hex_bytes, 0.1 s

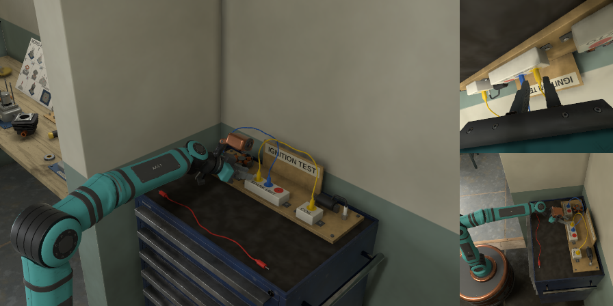R 67 905 1414, 78 49 38, -38 -10 92, 26. Camera 991, 1 50 86, 100 -1 0

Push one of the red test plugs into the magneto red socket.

83880A7868428A38A3C42
